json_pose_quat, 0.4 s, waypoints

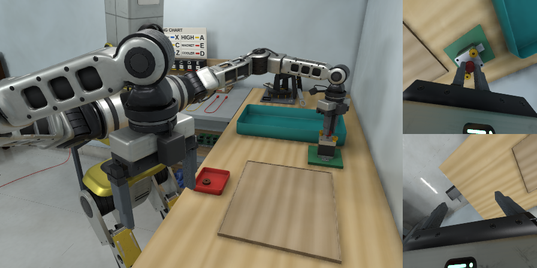R 461 -257 1099, 0 0 -100, 0 100 0, 110. L 417 560 917, 0 0 -100, 36 93 0, 20. Base. Camera 758 -473 1369, -63 65 -42, 73 68 -3
{"right": {"position": [0.461, -0.257, 1.099], "rotation": [0.000, 0.000, 1.000, 0.000], "gripper": 0.110}, "left": {"position": [0.417, 0.560, 0.917], "rotation": [0.001, 0.181, 0.984, -0.001], "gripper": 0.020}, "base": [0.000, 0.000, 0.000]}

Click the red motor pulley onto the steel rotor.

{"right": {"position": [0.462, -0.257, 1.099]}, "left": {"rotation": [0.001, 0.181, 0.984, -0.002], "gripper": 0.045}}
